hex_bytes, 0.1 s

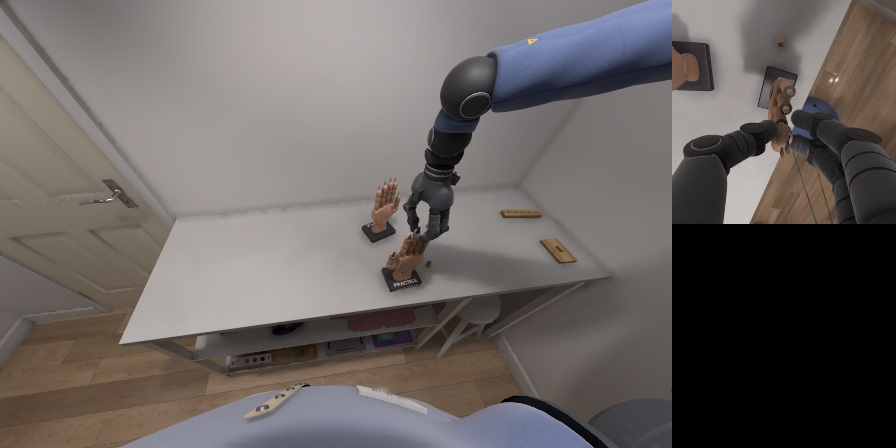R 232 482 406, 3 100 -9, 44 -9 -89, 13, tips 0 -18 177, 15 17 178, -15 17 178. Base. Camera 1608, 0 75 67, 100 0 0

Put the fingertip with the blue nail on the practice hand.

8027F7811800800800EFE800800800800800800800800800800800800
